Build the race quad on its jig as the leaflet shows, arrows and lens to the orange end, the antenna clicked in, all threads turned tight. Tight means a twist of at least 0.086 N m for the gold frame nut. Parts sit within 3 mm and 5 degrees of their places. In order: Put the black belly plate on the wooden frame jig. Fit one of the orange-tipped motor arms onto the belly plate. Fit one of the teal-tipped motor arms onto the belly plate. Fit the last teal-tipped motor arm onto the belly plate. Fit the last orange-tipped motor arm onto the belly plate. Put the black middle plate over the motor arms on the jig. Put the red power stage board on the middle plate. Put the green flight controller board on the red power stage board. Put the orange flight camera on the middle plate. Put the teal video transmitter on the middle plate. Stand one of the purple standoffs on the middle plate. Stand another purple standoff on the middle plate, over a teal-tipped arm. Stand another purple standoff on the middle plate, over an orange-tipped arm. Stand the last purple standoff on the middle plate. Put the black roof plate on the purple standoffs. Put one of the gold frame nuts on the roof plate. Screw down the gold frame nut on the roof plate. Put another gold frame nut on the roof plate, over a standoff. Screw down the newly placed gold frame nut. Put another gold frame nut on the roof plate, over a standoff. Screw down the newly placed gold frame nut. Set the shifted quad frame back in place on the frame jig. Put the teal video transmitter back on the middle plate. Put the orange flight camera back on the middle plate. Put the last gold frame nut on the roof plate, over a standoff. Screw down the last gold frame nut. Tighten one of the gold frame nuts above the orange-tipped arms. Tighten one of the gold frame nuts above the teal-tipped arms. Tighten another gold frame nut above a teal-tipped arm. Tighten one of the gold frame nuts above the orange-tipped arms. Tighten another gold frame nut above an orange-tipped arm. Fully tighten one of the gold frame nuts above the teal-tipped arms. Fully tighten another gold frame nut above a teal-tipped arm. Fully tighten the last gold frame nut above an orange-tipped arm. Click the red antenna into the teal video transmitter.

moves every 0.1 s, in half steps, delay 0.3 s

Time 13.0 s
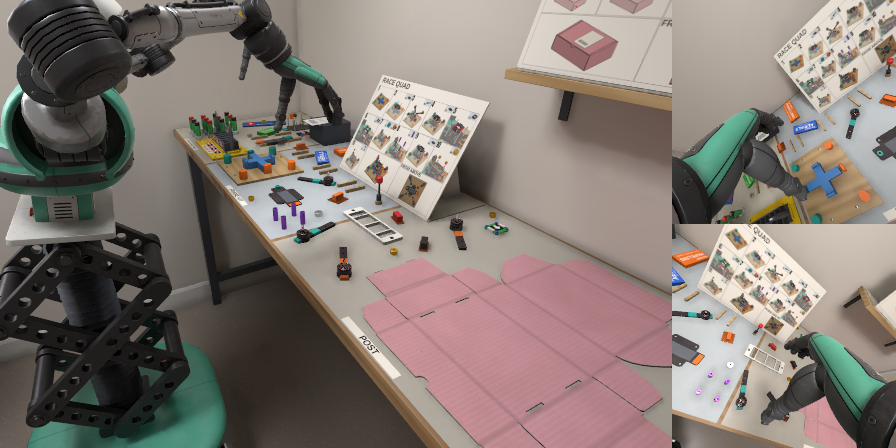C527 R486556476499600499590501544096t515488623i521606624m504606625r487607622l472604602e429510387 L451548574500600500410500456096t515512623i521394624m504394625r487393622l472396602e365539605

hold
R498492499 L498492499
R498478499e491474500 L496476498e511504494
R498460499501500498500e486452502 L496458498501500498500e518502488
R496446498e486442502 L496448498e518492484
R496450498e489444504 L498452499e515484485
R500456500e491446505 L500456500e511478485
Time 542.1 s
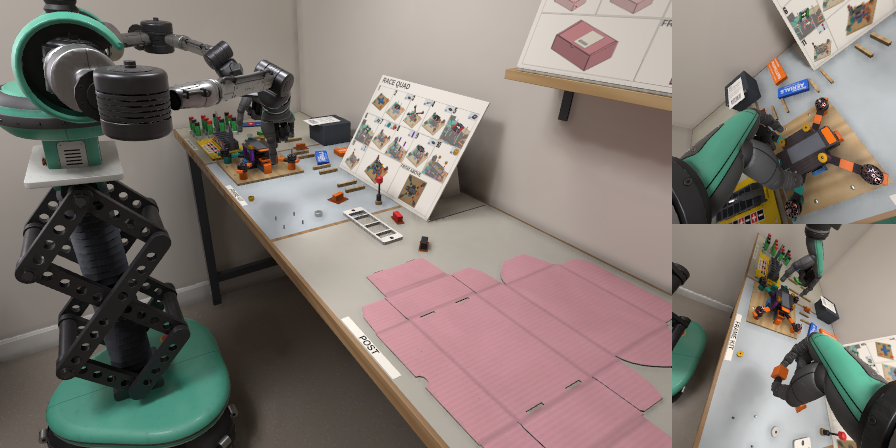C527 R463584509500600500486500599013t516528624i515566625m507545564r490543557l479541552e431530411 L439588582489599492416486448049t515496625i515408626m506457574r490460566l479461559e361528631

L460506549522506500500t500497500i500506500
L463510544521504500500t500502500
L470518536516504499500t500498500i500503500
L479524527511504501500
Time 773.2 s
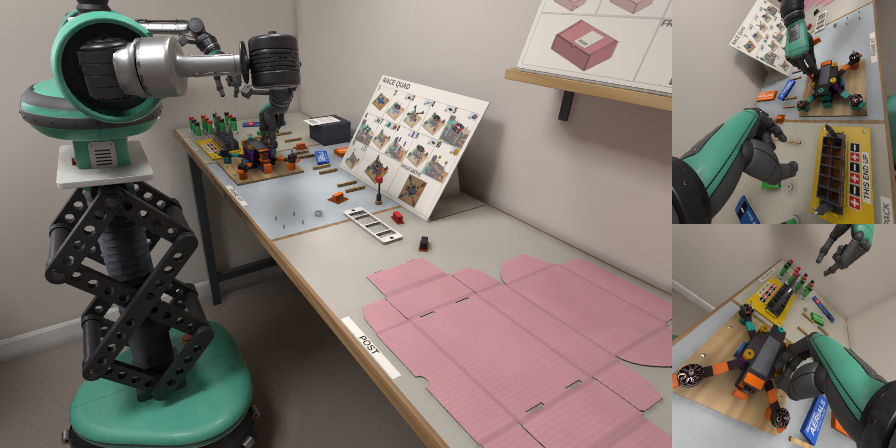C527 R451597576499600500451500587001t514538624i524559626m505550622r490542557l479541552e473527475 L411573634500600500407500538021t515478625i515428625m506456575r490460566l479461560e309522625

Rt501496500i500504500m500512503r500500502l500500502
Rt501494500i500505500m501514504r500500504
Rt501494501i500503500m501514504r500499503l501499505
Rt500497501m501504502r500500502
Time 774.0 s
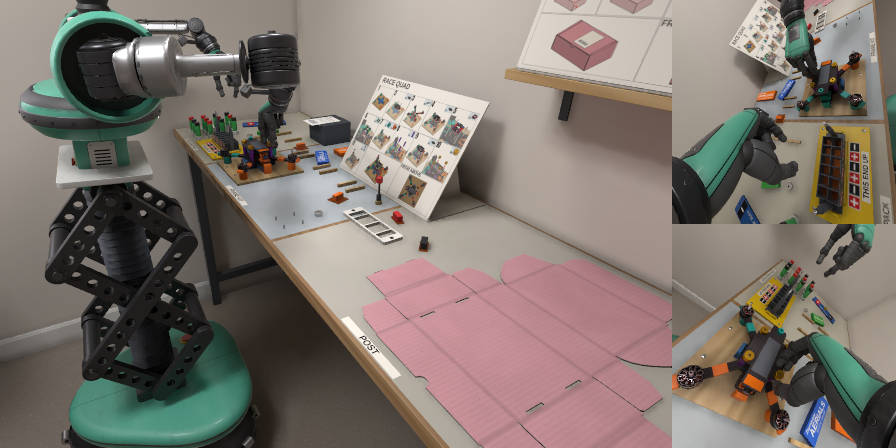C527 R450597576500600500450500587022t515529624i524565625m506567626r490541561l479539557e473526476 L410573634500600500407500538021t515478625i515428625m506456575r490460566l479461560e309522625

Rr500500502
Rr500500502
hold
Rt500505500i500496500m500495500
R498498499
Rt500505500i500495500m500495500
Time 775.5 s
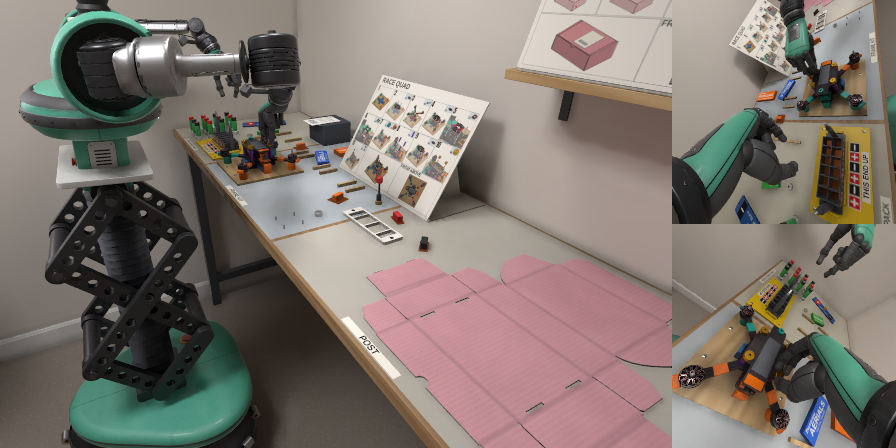C527 R450596576500600500450500587006t515537623i524559624m506558624r490541563l479539557e473526475 L411573634500600500407500538021t515478625i515428625m506456575r490460566l479461560e309522625

Rt502510496m500496498l500500498
Rr500501498l500501498
R500506500
R500508500r499501499l500501499
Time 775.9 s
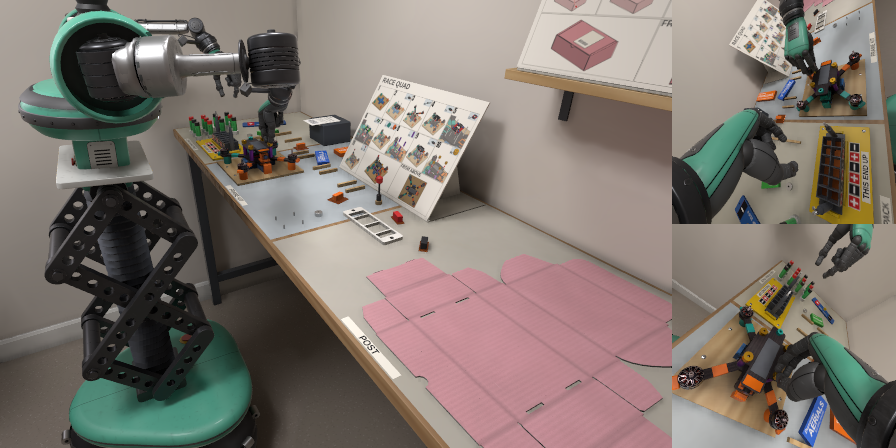C527 R450596576500600500450500587000t515542622i523555623m505556623r490540559l479540554e473526475 L411573634500600500407500538021t515478625i515428625m506456575r490460566l479461560e309522625

R498510499r499501499l500501499
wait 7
R500506500t502508497m500497498r500501500
R500502500t501500500i500502501m500501500r500500502l501499502
R498502499498494499500t500491502i501508501m500507501r500499506l501498506
R498504499500488500500t500487503i501510502m501509502r500497506l501498507
R500506500500484500500t500486503i501509502r500499506
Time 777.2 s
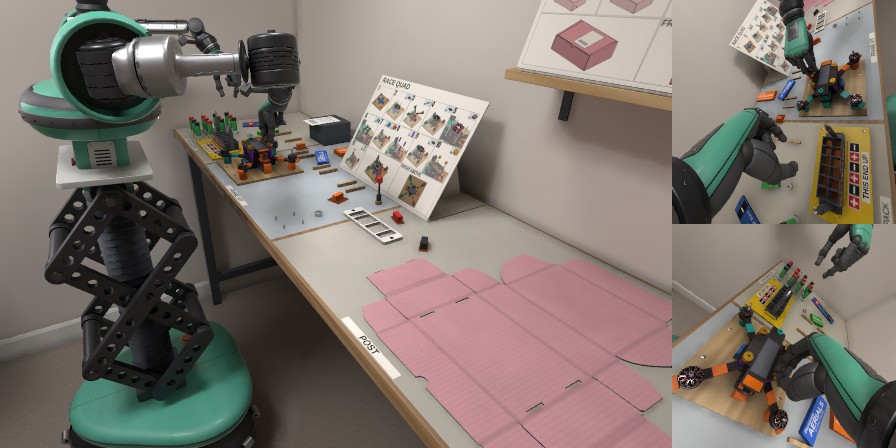C527 R450596576500600500451500587000t515542622i523555623m506556623r490542556l478542551e473526475 L410573634500600500407500538021t515478625i515428625m506456575r490460566l479461560e309522625

R502508496500484500500t500486503i500504501r500500504l500499502
R501506498500490500500t500495501i500501500r500500502l500500502
R502506501500496500500t500500499r500500501l500500501
R500504500t500503499r500500501
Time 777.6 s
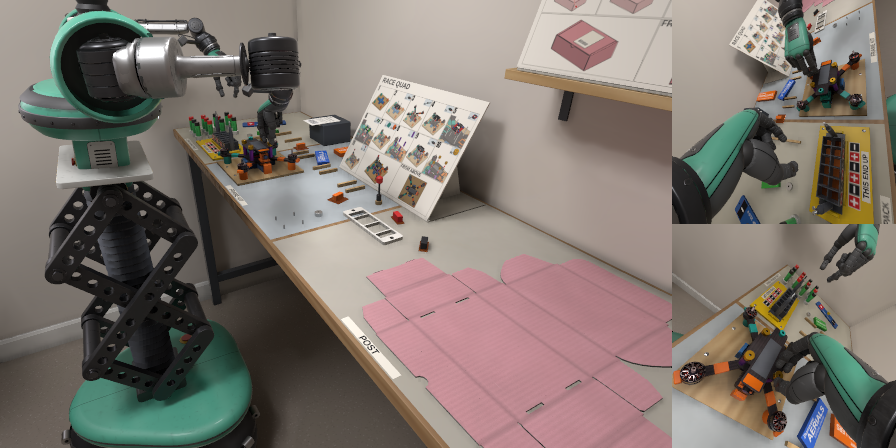C527 R450596576500600500444500583018t515532624i524564625m506564625r490540563l479539558e473528476 L410573634500600500407500538021t515478625i515428625m506456575r490460566l479461560e309522625

hold
hold
hold
hold
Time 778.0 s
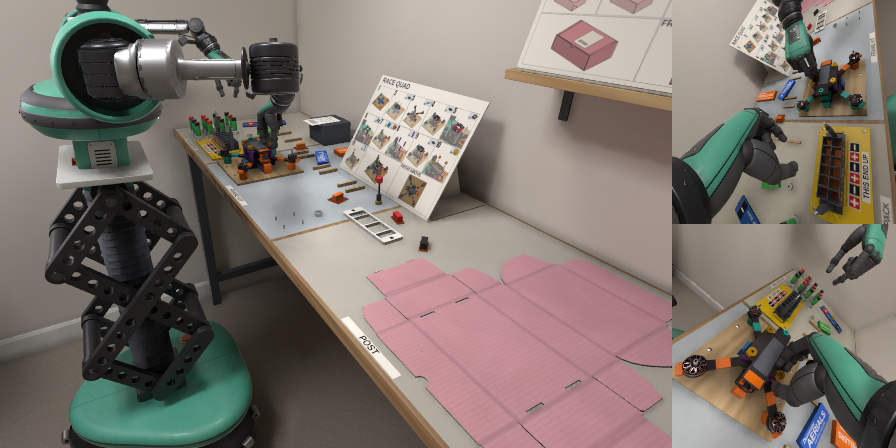C527 R450597576500600500440500580022t515528624i524565625m507565625r490540566l478539560e473530477 L411573634500600500407500538021t515478625i515428625m506456575r490460566l479461560e309522625

hold
R500502500
hold
hold
Rt500504500i500495500m500495500
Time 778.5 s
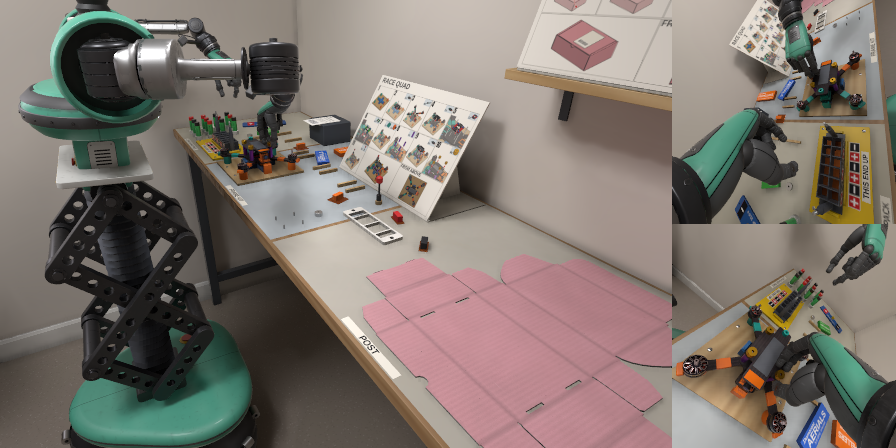C527 R450597576500600500440500580021t515529624i524565625m507565625r490540566l478539560e472530477 L411573634500600500407500538021t515478625i515428625m506456575r490460566l479461560e309522625

hold
Rt500504500i500494500m500495500
Rt500504500i500494499m500495500
hold
Rt500504500i500496500
Rt501510497i499494499m499495498r500500499l500500499
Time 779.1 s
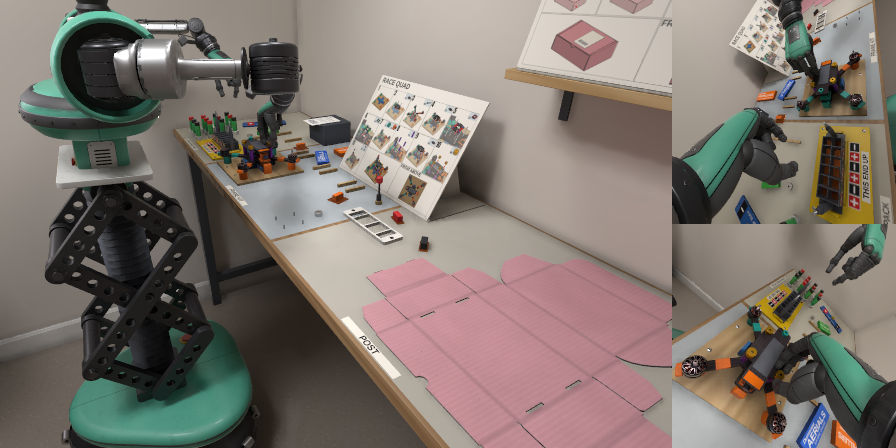C527 R450597576500600500440500580013t515532624i524562626m507560625r490540566l478539560e473530477 L410573634500600500407500538021t515478625i515428625m506456575r490460566l479461560e309522625

Rt500502500i499499500m499500500l501500500
Rt500507498i499497499m500497499
Rt501514495i498493497m500494497r500500497l500501498
Rt502521492i498490496m500491495l501500497
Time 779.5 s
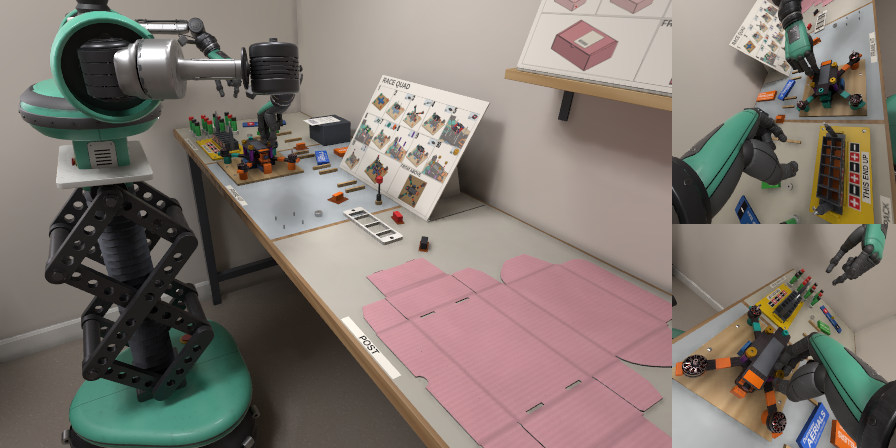C527 R450597576500600500440500580006t516536624i524557626m506556625r490540566l478539559e473530477 L411573634500600500407500538021t515478625i515428625m506456575r490460566l479461560e309522625

Rt501515494i498492497m500493496r500500497l501500497
Rt501512496i498492498m500494497r500500497l501501498
Rt500508497i498493498m500498500r500500497l500500498
Rt500506498m500501501r500500497l500500498
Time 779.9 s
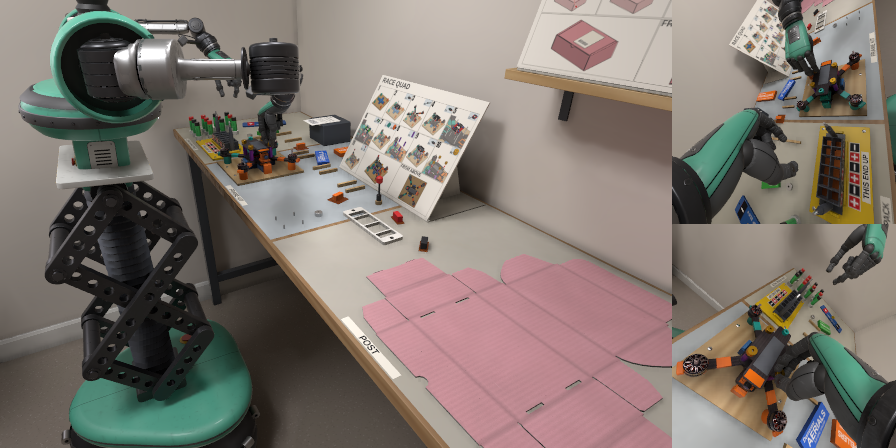C527 R451597576500600500440500580000t516541623i524555625m506554625r490540563l479540557e473530477 L411573634500600500407500538021t515478625i515428625m506456575r490460566l479461560e309522625

Rt500504499i498495498m501503502r500501497l500500498
Rt500503500l500501498
Rt500502500i499497499m501503502
Rt500501499m500503501r499501500
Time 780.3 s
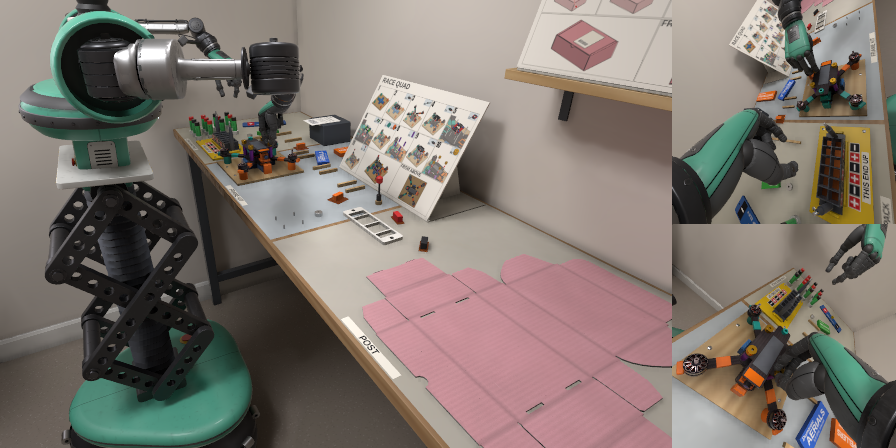C527 R451597576500600500440500580000t516541623i525556626m505548622r490540560l479540555e473530476 L411573634500600500407500538021t515478625i515428625m506456575r490460566l479461560e309522625

Rt500502499i499499499m500505501r499501501l500500501
Rt500502500i499497500m500502501r500500502l501500502
Rt500502500r500500503
Rt500504499i499498499m501501500l501500502
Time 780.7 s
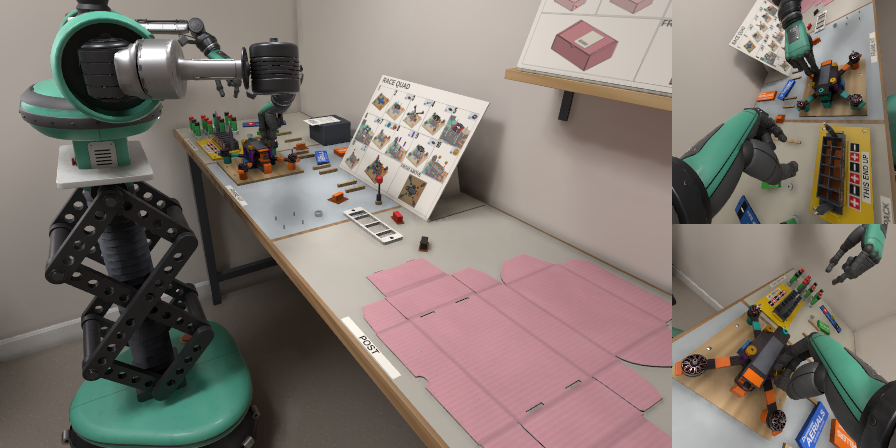C527 R451597576500600500440500580000t515538624i524556625m506551624r490541558l478540553e473530477 L411573634500600500407500538021t515478625i515428625m506456575r490460566l479461560e309522625

Ri499497499m501499500r500500501
Rt500503499
Rr500499501
Rl500499501
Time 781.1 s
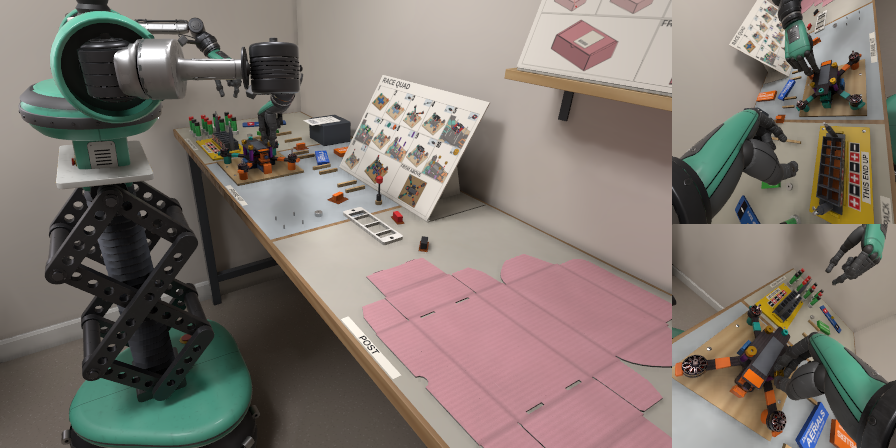C527 R451597576500600500440500580002t515537624i524555626m505553625r490541561l479540555e473530477 L411573634500600500407500538021t515478625i515428625m506456575r490460566l479461560e309522625

Rt501502500i499498499m500501500r500500501
Rr500500501
Rr500500501
Rr500500501
Rt500502499i499500499m501503500l501500501
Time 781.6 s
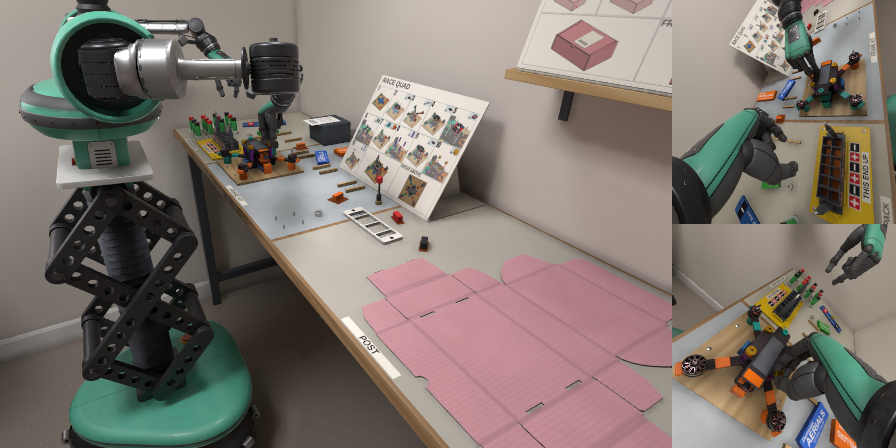C527 R451597576500600500440500580002t515537624i524555626m506552625r490541562l478539557e473530477 L411573634500600500407500538021t515478625i515428625m506456575r490460566l479461560e309522625

hold
Ri499498500m501499500
Rt500503499
Rt500507498i499498499m500498499l500500499
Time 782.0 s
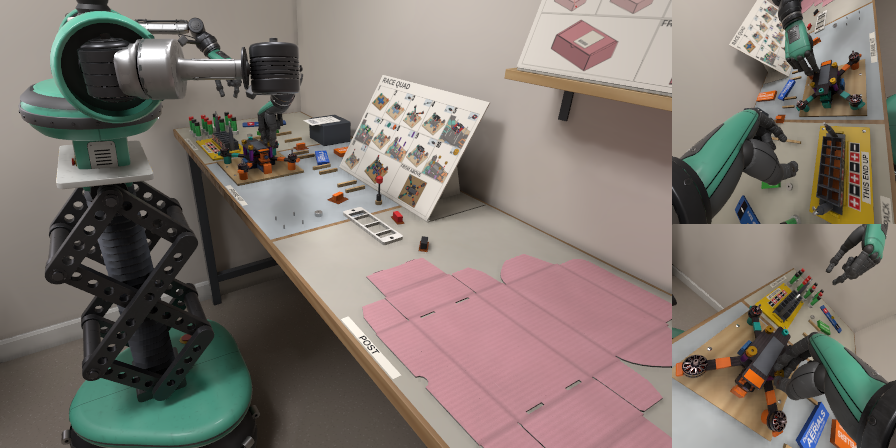C527 R451597576500600500440500580003t515537624i524556625m506554625r490541563l479539557e473530477 L411573634500600500407500538021t515478625i515428625m506456575r490460566l479461560e309522625

Ri499497499m500496499r500500497l500500498
Rt500505499m500497499
Rt501503500i500498500l500501498
Rm500499500r500501499
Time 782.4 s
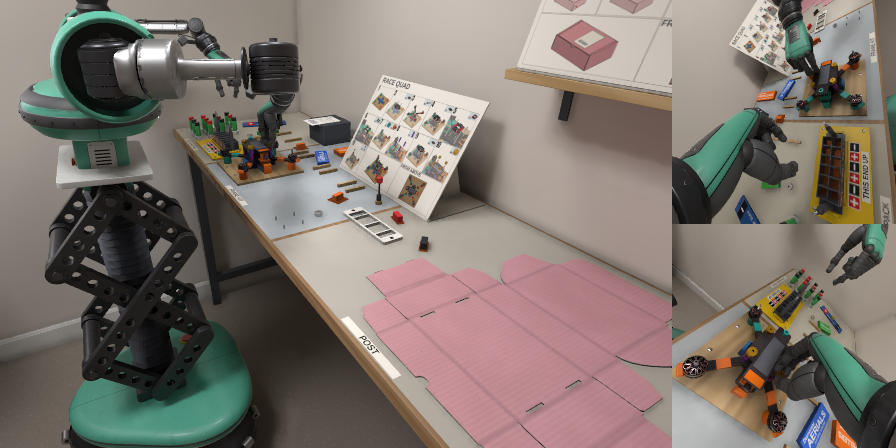C527 R450597576500600500440500580001t515538624i523554625m506554625r490541563l479539557e472530477 L411573634500600500407500538021t515478625i515428625m506456575r490460566l479461560e309522625

Rt500502499i499500499m500502499r500501500
Rt500502499r500500501l501500501
Ri499499499m501502500r500500502
Ri499496500m501499501
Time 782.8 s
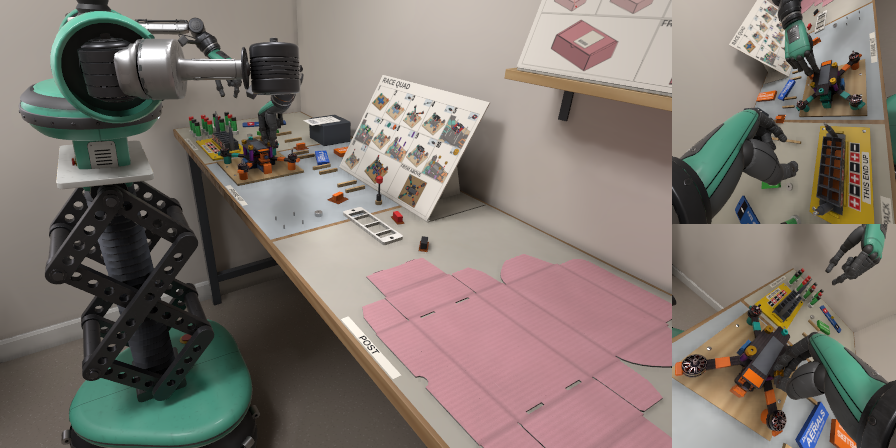C527 R451597576500600500440500580001t515538624i525555626m506552625r490541560l478540555e473530477 L411573634500600500407500538021t515478625i515428625m506456575r490460566l479461560e309522625

Rt500505499i499498500m501500500
Rt501508498i499495499m500496499r500500499l500500499
Rt500505499i499497499m500497499r500500498
Rt500503499i500499499m500499499
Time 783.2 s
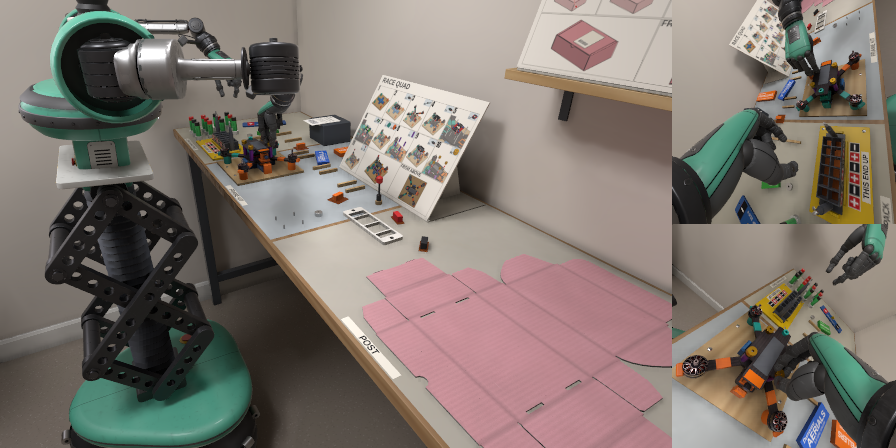C527 R450597576500600500440500580002t515537624i524555625m506554625r490541562l479540556e472530477 L411573634500600500407500538021t515478625i515428625m506456575r490460566l479461560e309522625

Ri499498500m500498500
Rr499500501
Rt501502500i499500500m500502500l501500501
R496504500498514499500i499499499m501502500r500500502e500478500
R496504500498540499500i499500499m501503500l501500502
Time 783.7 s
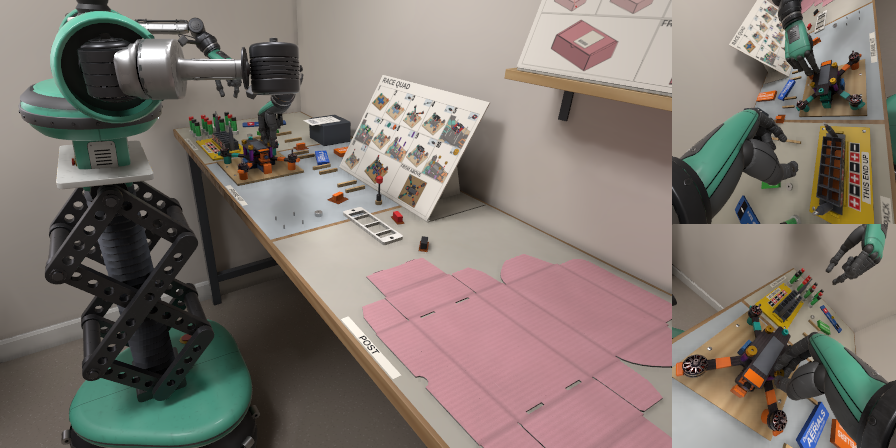C527 R451597576500600500440500580002t515538624i525556626m506554625r491541561l478540555e473530477 L411573634500600500407500538021t515478625i515428625m506456575r490460566l479461560e309522625

R497504501500558500500i499497499m501499500e496432498
R498502499502560501500t500502499i499499500m500502500r500500501
R499502502502538501500i499500500
R499502502l500499500
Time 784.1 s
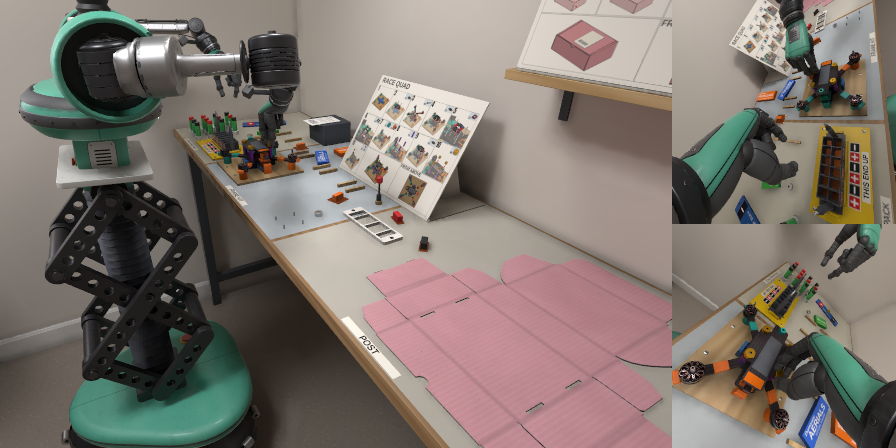C527 R451597576501600500451501587004t515536625i524556626m506554625r490541562l479540556e473525476 L411573634500600500407500538021t515478625i515428625m506456575r490460566l479461560e309522625

hold
Rt500504499
Rt501507498i499497499m501497499r500500499l501500499
Rt501509498i499496499r500500497l501501498
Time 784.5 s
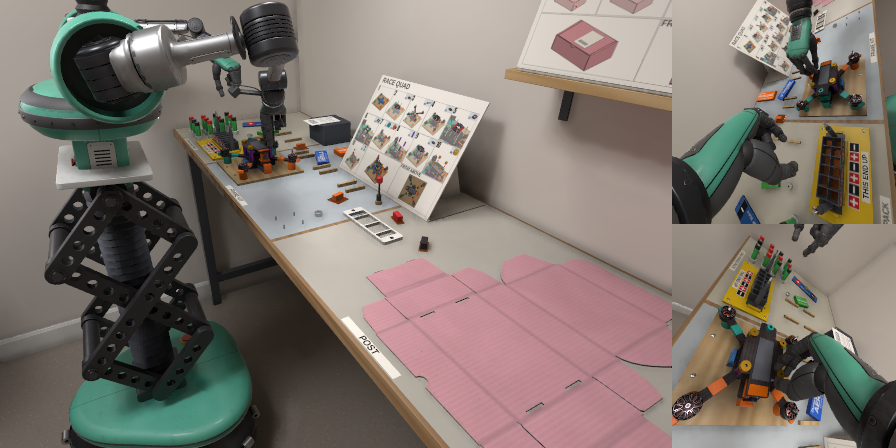C527 R450597576500600500478500597006t515536624i524557626m505556625r490541563l479540557e471515476 L410573634500600500407500538021t515478625i515428625m506456575r490460566l479461560e309522625

Rt501509497i499494498m500494498l501501498
Rt500508498i499494499m500494499r500500497l501501498
Rt500505499i499495499m500496499r499500497l500500498
Rt500503499i499498499m500500499r499501498l500501498
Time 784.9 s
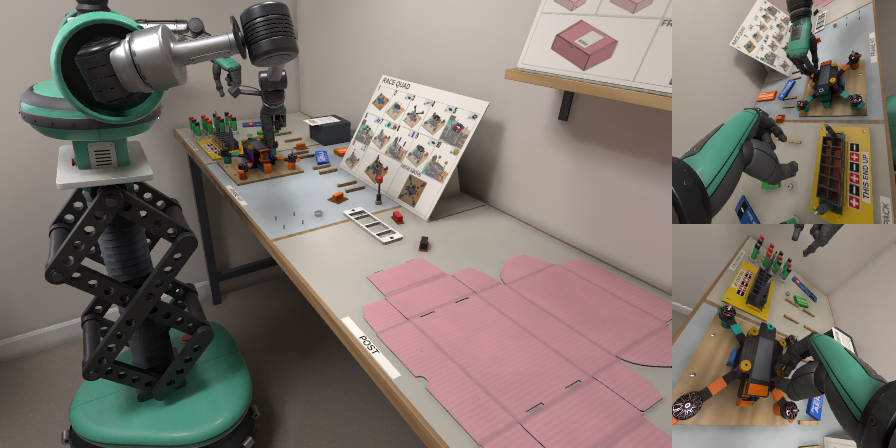C527 R450597576500600500478500597002t515538624i523556625m506555625r490541562l479539556e471515476 L411573634500600500407500538021t515478625i515428625m506456575r490460566l479461560e309522625

Rt500502499i499499499m500502499r500501500l500500499
Ri499497499m501501500r500500501l501500501
Rt500503500m501499501r500500502
Rt500503500m501500501r500500502l501500502
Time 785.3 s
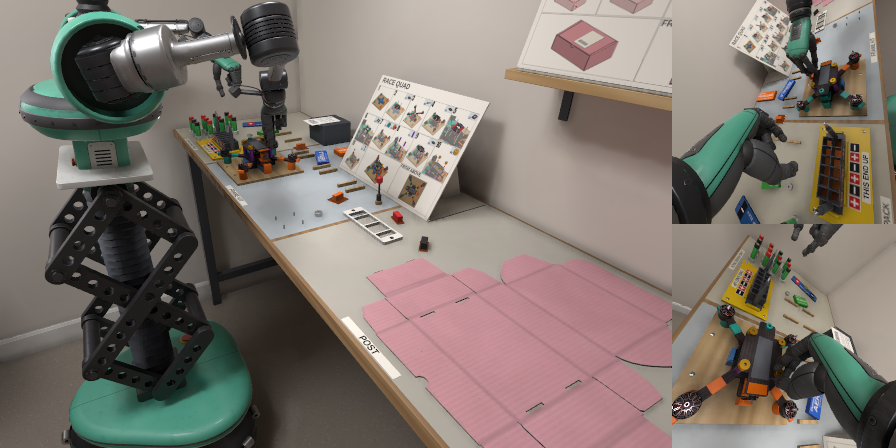C527 R451597575500600500478500597000t515538624i524556626m506552624r490541559l478540554e471515476 L411573634500600500407500538021t515478625i515428625m506456575r490460566l479461560e309522625

Rr500500502
Rt500503499r500500502l500499502
hold
Rt500502499i499500499m500503500r500500501
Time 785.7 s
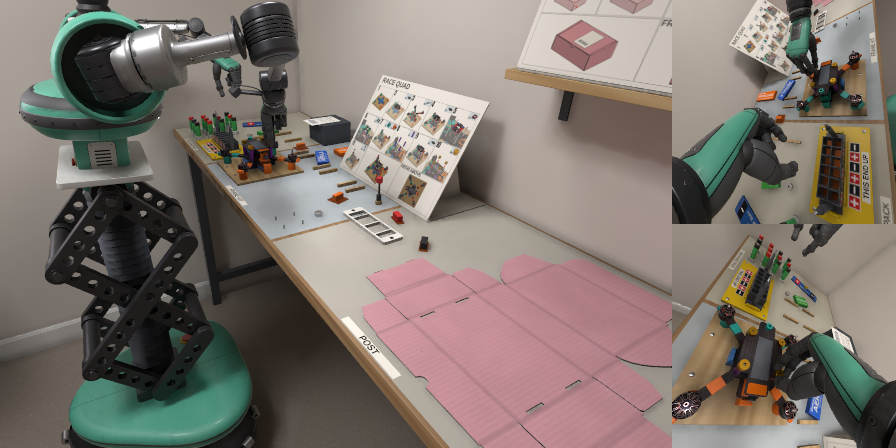C527 R451597576500600500478500597002t515537625i525556626m506552625r490541561l479540555e471515476 L411573634500600500407500538021t515478625i515428625m506456575r490460566l479461560e309522625

Rt500503499i499497499m501500500
Rt500502500i499500500m501503500r500499501
Rl501500501
hold
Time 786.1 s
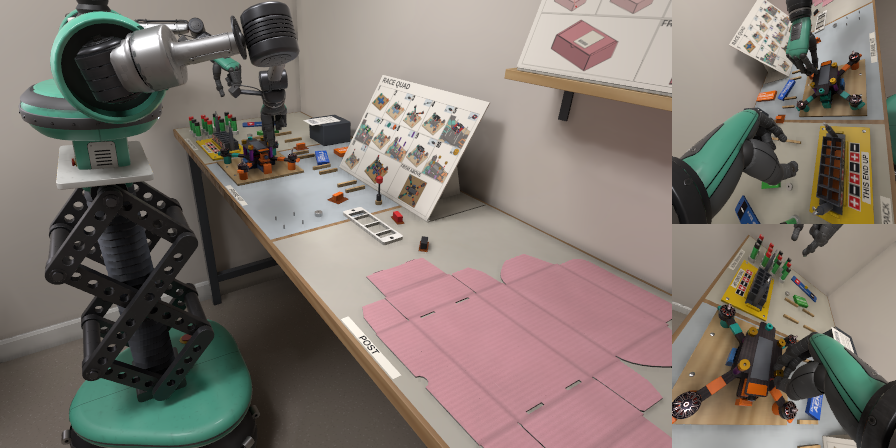C527 R451597576500600500478500597003t515537624i525556626m506553625r490541563l478539557e471515476 L411573634500600500407500538021t515478625i515428625m506456575r490460566l479461560e309522625

hold
Rt501502499
hold
hold
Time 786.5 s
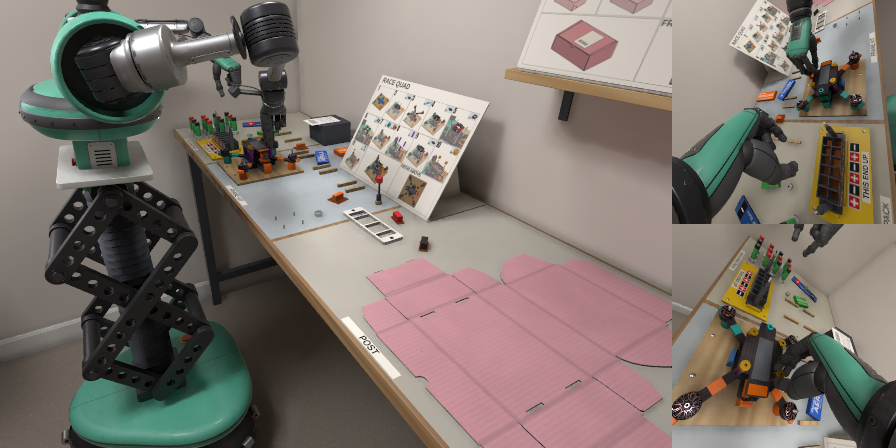C527 R450597576500600500478500597005t514537625i524557626m507557625r490540564l479539558e471515476 L411573634500600500407500538021t515478625i515428625m506456575r490460566l479461560e309522625

hold
hold
Rt500504499i500499499m500498499
Rt500505499i499498499l500500499
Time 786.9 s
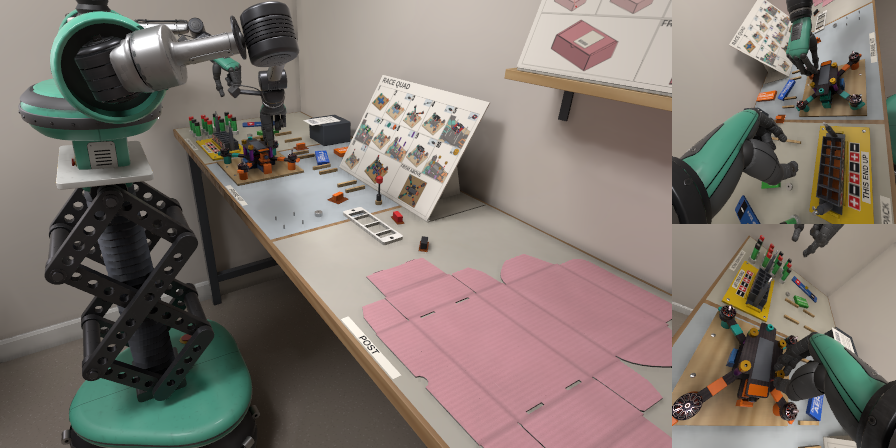C527 R450597576500600500478500597006t515536625i524557626m507557625r490540564l479539558e471515476 L411573634500600500407500538021t515478625i515428625m506456575r490460566l479461560e309522625

Rt500506499r500501499
Rt501508498i499497499m500497499r500501498l500501498
Ri499495499m500494499r500500497l501501498
Rt501505499m500495500r500500497l501501498
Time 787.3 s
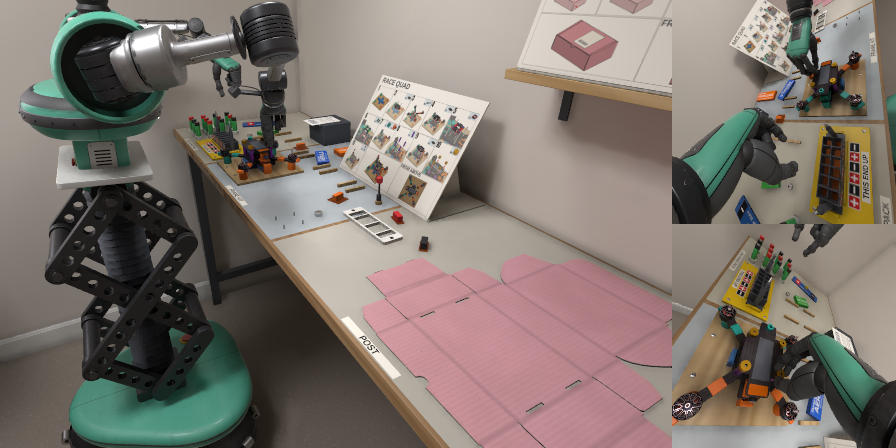C527 R450597576500600500477500597004t515537624i524556625m506556625r490540564l479539558e471515476 L411573634500600500407500538021t515478625i515428625m506456575r490460566l479461560e309522625

Rt500503499i500497500m500497500l500500498
Rt500502499i500499500m500500499l500500499
Rt500503499i500498499m500499499r499500501
Ri499498499l500500501
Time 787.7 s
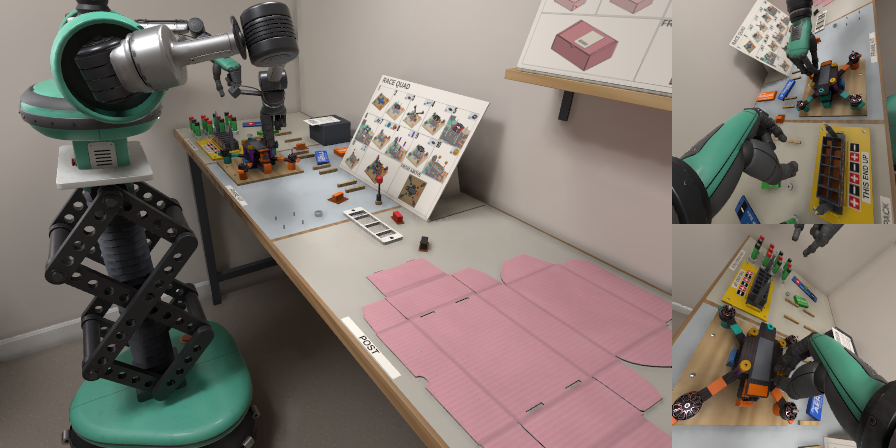C527 R450597576500600500478500597001t515538624i524554625m506554625r490541560l479540555e471515476 L411573634500600500407500538021t515478625i515428625m506456575r490460566l479461560e309522625

Rm500498500r500500502l500500502
Rt500502500
Ri500499500r500500502
Rt500502499i500501500m500501499l500499501
Ri500499500m500499500
hold
Rl501500501
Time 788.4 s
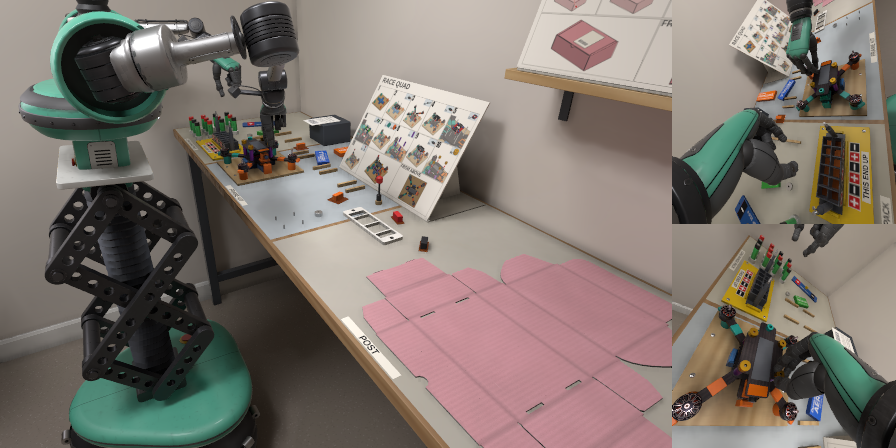C527 R450597576500600500478500597002t515537625i524554625m506553625r490541562l478540556e471515476 L411573634500600500407500538021t515478625i515428625m506456575r490460566l479461560e309522625

Rr500500501
hold
Ri499499500m500501500
Ri499498500m500500499
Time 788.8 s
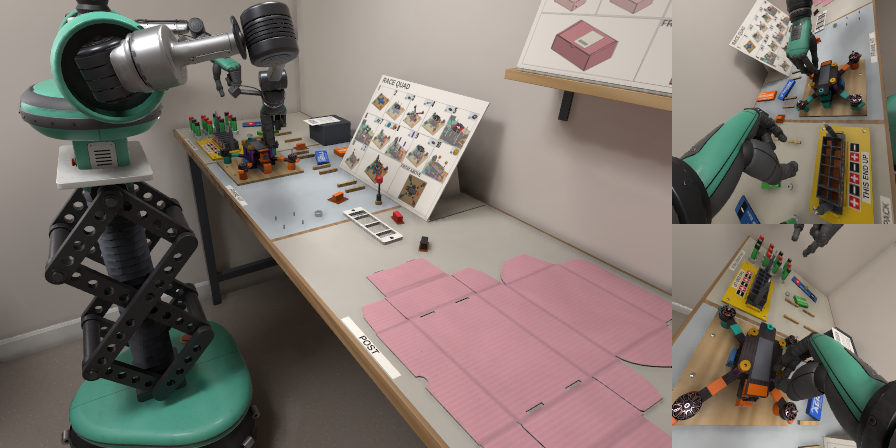C527 R450597576500600500478500597002t515537624i524555626m506553626r490541563l479539558e471515476 L411573634500600500407500538021t515478625i515428625m506456575r490460566l479461560e309522625

Ri499498499
Rt501502500i499500499m501503500
Ri499499499m501502500
Rt501503499i499497499m501499500
